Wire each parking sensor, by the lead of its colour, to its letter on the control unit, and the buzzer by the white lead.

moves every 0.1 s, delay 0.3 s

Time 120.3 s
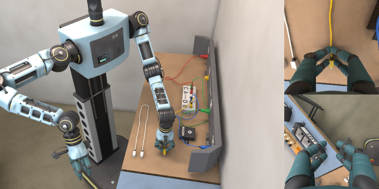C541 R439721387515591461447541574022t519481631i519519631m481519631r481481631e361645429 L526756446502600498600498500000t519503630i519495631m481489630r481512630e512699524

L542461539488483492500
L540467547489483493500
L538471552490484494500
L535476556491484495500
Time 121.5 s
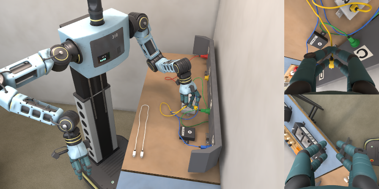C541 R439721387515591461447541574022t519481631i519519631m481519631r481481631e361645429 L563725493529592473582491556000t519503630i519495631m481489630r481511630e515711570

L520500568498486504500e483498530
L519503568499486506500e482498524
L518505568499486507500e484498520
L516508568500485508500e487496518
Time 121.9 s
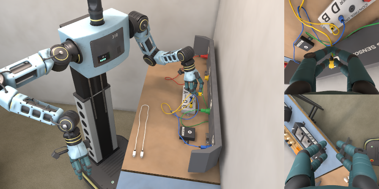C541 R439721387515591461447541574022t519481631i519519631m481519631r481481631e361645429 L570724516530591473572497569000t519503630i519495631m481489630r481511630e509711583

L515510568502484509500e490496516
L513514568503483510500e494496514
L511518566505482511500e498494515
L507522561506481512500e502490521
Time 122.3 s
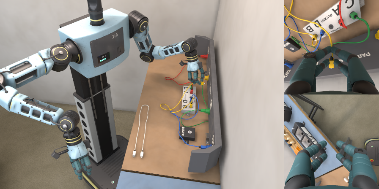C541 R439721387515591461447541574022t519481631i519519631m481519631r481481631e361645429 L576726540526593476560504580000t519503630i519495631m481489630r481511630e504710590

L504524553507481513500e504489519
L501527542508481513500
L498529531509482512500
L496527520508485510500
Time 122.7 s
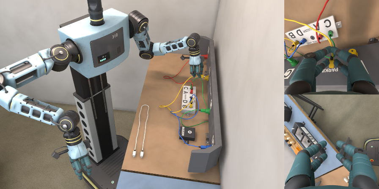C541 R439721387515591461447541574022t519481631i519519631m481519631r481481631e361645429 L579732560518597484543507590000t519503630i519495631m481489630r481511630e503708594

L495521510507489508500
L495512504505493505500
L497505502
hold
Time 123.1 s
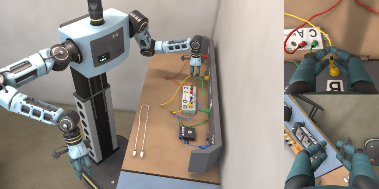C541 R439720387515591461447541574022t519481631i519519631m481519631r481481631e361645429 L578743573504600496520503598000t519503630i519495631m481489630r481511630e505706596

hold
hold
L501500500
L506499499499501499500
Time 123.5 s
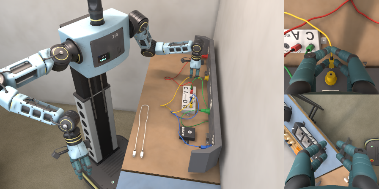C541 R439720387515591461447541574022t519481631i519519631m481519631r481481631e361645429 L577745573501600500515500599000t519503630i519495631m481489630r481511630e506706596

L510499498499502498500
L511499498
L510499499
L509499499
L508499499
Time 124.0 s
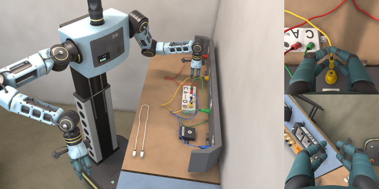C541 R439721387515591461447541574022t519481631i519519631m481519631r481481631e361645429 L580745573502600499517500599000t519503630i519495631m481489630r481511630e508706596

L507499499
L507500499
L509500499
L511500499
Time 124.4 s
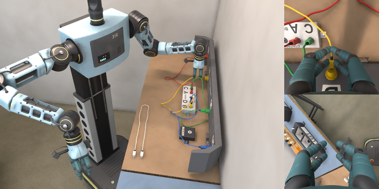C541 R439720387515591461447541574022t519481631i519519631m481519631r481481631e361645429 L583745572503600499517500599000t519503630i519495631m481489630r481511630e511705595

L512500499
L512501498
L510501499
hold
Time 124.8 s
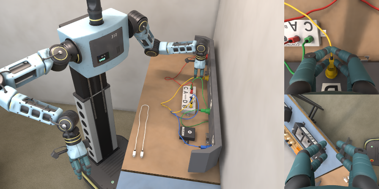C541 R438720387516591461447541574022t519481631i519519631m481519631r481481631e361645429 L584744572502600499517500599000t519503629i519495631m481489630r481511630e513705594

hold
hold
L506501500
L503501500
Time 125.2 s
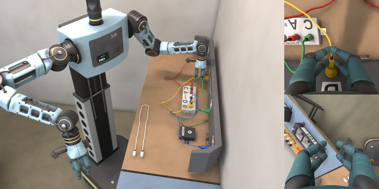C541 R438720387516591461447541574022t519481631i519519631m481519631r481481631e361645429 L585744572502600499517500599000t519503629i519495631m481489630r481511630e514705594

L501501501
L499500501
L499500501
hold
hold
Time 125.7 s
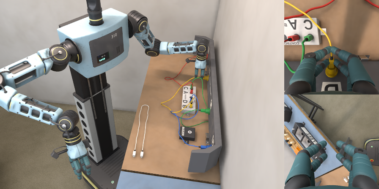C541 R439720387516591461447541574022t519481631i519519631m481519631r481481631e361645429 L585744572503600499517500599000t519503629i519495631m481489630r481511630e513705595

hold
Lt500471477i500544456m500543462r500457462
Lt500486490i500527480m500528483r500472483
L500500501t500507500i500498497m500503498r500497498
L500498501t500515502i500486500m500492501r500507501
L499492501t500516502i500484501m500492501r500508501
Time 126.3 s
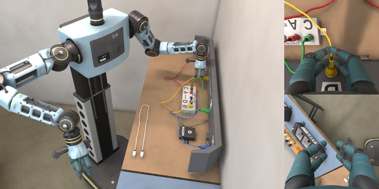C541 R439721387515591461447541574022t519481631i519519631m481519631r481481631e361645429 L585744572503600499517500599000t519503629i519495631m481489630r481511630e512705595

L496485498i500484501m500492501r500508501e502496506
L485476489t500504501i500494501m500496501r500504501e501491515
L474471477i500499500m500499500r500501500e500486522
L463475465t500498500m500501500e501484524
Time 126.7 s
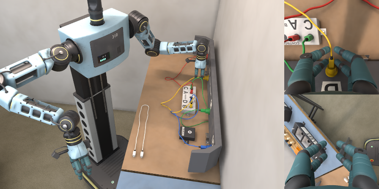C541 R439721387515591461447541574022t519481631i519519631m481519631r481481631e361645429 L585743572503600499517500599018t519518631i519484631m481482631r481517631e513704595

L458482456r500499500e504483522
L455489450i500501500e510482518
L456492448e518480513
L456495448e526478508
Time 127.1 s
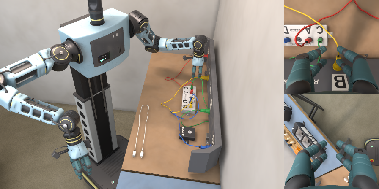C541 R439720387515591461447541574022t519481631i519519631m481519631r481481631e361645429 L576734563504600500517499599023t519519632i519480631m481480631r481520631e513699603

L456497448e533477501
L456499447e538479492
L456500447498501501500e538484481
L456502448498502501500e530498471
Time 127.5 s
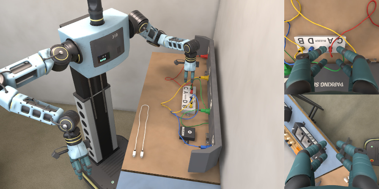C541 R439721387515591461447541574022t519481631i519519631m481519631r481481631e361645429 L562731544504600500517499599022t519519631i519481631m481481631r481519631e521692607

L457502448496504500500e521509464
L456504448493510497500e513514465
L456505449489517494500e504517468
L456506449487522492500
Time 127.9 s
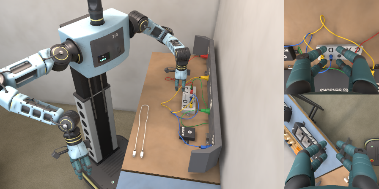C541 R439720387515591461447541574022t519481631i519519631m481519631r481481631e361645429 L547732525504600500519499598022t519519631i519481631m481481631r481519631e532690598

L457507449487524491500
L457508447488525490500
L458509447489525489500
L458510446490525489500
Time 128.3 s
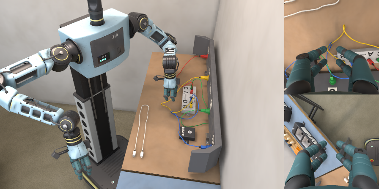C541 R439721387515591461447541574022t519481631i519519631m481519631r481481631e361645429 L532734506511599487538508592022t519519631i519481631m481481631r481519631e533697586

L459511447492525489500
L460512447494527489500
L461512446496528489500
L462513446498530490500
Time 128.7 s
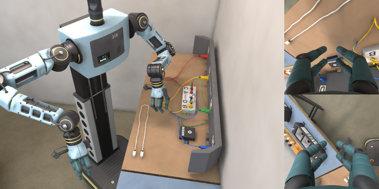C541 R439721387515591461447541574022t519481631i519519631m481519631r481481631e361645429 L518737487517594472565510576022t519519631i519481631m481481631r481519631e530704571

L464514446500532491500
L468516449502535493500
L474516454504536495500
L482515464505533497500
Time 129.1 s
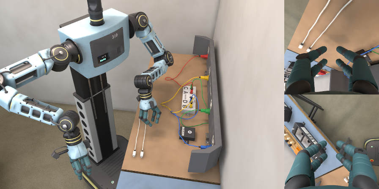C541 R439721387515591461447541574022t519481631i519519631m481519631r481481631e361645429 L505742467518591463587502549022t519519631i519481631m481481631r481519631e526705553

L490512475505529499500
L495509485504523500500
L499506492502518500500
L500504497501510500500
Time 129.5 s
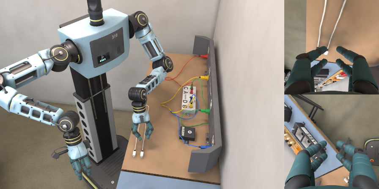C541 R439721387515591461447541574022t519481631i519519631m481519631r481481631e361645429 L497747452510592463599495515022t519519631i519481631m481481631r481519631e525703542

hold
hold
hold
L500499500505501500500
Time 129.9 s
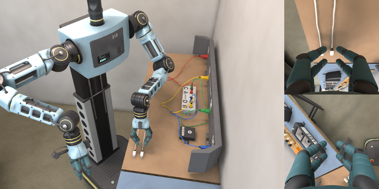C541 R439721387515591461447541574022t519481631i519519631m481519631r481481631e361645429 L496750448502594465600495492022t519519631i519481631m481481631r481519631e526700537

L500500498510501500500
L501502495516500500500
L501506492519500501500
L501511491521500501500
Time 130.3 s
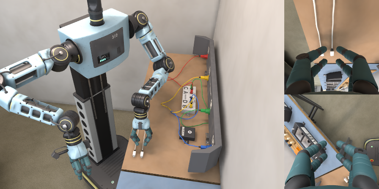C541 R439721387515591461447541574022t519481631i519519631m481519631r481481631e361645429 L496750448501595468599495490022t519519631i519481631m481481631r481519631e525699535

L501515491519500501500
L501518494513500500500
L501518497
L500516500
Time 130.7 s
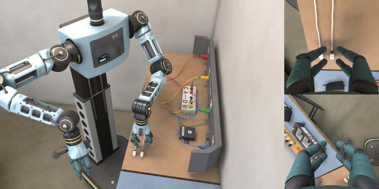C541 R439721387515591461447541574022t519481631i519519631m481519631r481481631e361645429 L496754445500600491599499489022t519519631i519481631m481481631r481519631e518694522

L500511501500500500500
L500506501
hold
hold
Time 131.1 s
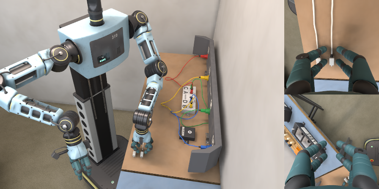C541 R439721387515591461447541574022t519481631i519519631m481519631r481481631e361645429 L496760444500600500599500489022t519519631i519481631m481481631r481519631e514693518

hold
hold
Lt500494500i500505500m500505500r500495500
L500500502
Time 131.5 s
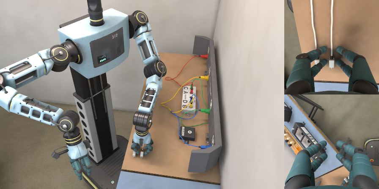C541 R439721387515591461447541574022t519481631i519519631m481519631r481481631e361645429 L496761443499600500599501489022t519519631i519481631m481481631r481519631e513693517

Lt500494500i500505500r500495500
Lt500494500i500505500m500505500r500495500
L500500501t500494500i500505500m500505500r500495500
L500500500t500494500i500505500m500501500r500499500
Lt500494500i500505500m500499500
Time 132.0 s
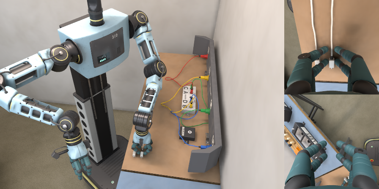C541 R439721387515591461447541574022t519481631i519519631m481519631r481481631e361645429 L496761443500600500599500489011t519513631i519485631m481485631r481515631e513693518

Lt500494500i500505500
Lt500494500i500505500
Lt500494499i500507499
Li500508499
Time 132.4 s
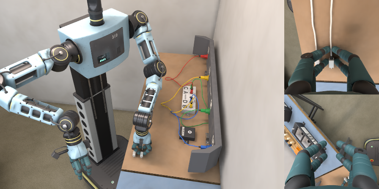C541 R439721387515591461447541574022t519481631i519519631m481519631r481481631e361645429 L496761443500600500599500489000t519507632i519490631m481485632r481514632e513693517

Lt500488494i500517492m500515494r500486494
Lt500474483i500536475m500535479r500465479
L500497502500500499500t500463470i500548453m500547459r500453459
L501489502499501498500t500462467i500549448m500548455r500452454
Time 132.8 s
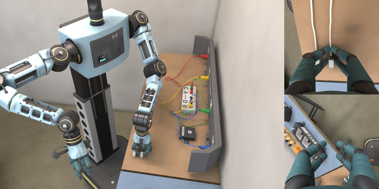C541 R439721387515591461447541574022t519481631i519519631m481519631r481481631e361645429 L497761443500600500599500489000t519506633i519490633m481485632r481514631e513692517

L503480503498507493500t500463468
L506473504496516484500t500465470i500547450r500454455
L513470508495523476500
L520470512496527471500
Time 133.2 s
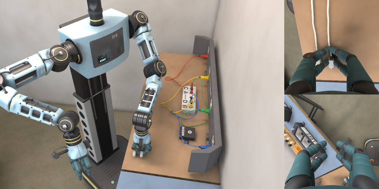C541 R439721387515591461447541574022t519481631i519519631m481519631r481481631e361645429 L496760443501600500599499489000t519502631i519493632m481488631r481511630e513692517

L529471517499528469500
L536473520503528468500
L542475523506527467500
L547477525509526465500
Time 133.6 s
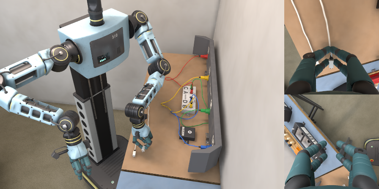C541 R439721387515591461447541574022t519481631i519519631m481519631r481481631e361645429 L502749446529595490588470463000t519502631i519493632m481488631r481511630e522690520

L551479526513524464500
L555481527516522463500
L556485527519519463500
L556490527522517463500
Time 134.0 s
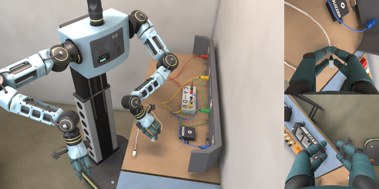C541 R439721387515591461447541574022t519481631i519519631m481519631r481481631e361645429 L518740453560578482552445435000t519502631i519493632m481488631r481511630e533683523

L554496524525514463500
L551501521527511463500
L542505516526508466500
L533509512524505470500
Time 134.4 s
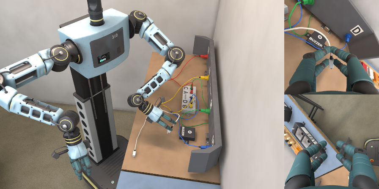C541 R439721387515591461447541574022t519481631i519519631m481519631r481481631e361645429 L537734463584550480510449414000t519502631i519493632m481488631r481511630e540676525

L525511507521503475500
L518513504518501479500
L512512501515500483500
L508510500512500487500e483518497
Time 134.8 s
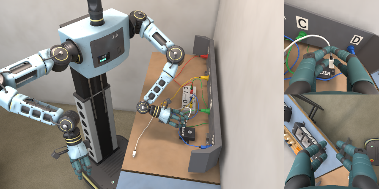C541 R439721387515591461447541574022t519481631i519519631m481519631r481481631e361645429 L552736468596520482486480403000t519502631i519493632m481488631r481511630e537676522

L504507500508500491500e488516501
L502504501
Li500547450
L500500502
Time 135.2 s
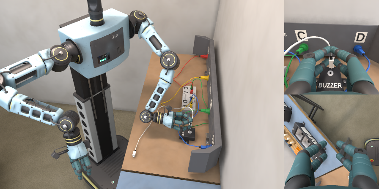C541 R439721387515591461447541574022t519481631i519519631m481519631r481481631e361645429 L557740468599503484484501401000t519502631i519493632m481488631r481511630e530682520

hold
hold
hold
L500506502499500500500
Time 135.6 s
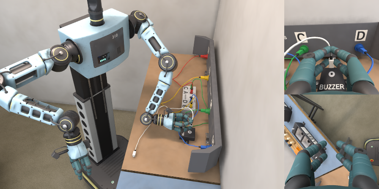C541 R439721387515591461447541574022t519481631i519519631m481519631r481481631e361645429 L557741468599501484484504401000t519502631i519493632m481488631r481511630e530683521

L501512502498499499500e490516505
L500514502e488519507
L500512502e490516507
L500509502e493511505
L500508502499501500500e494509504
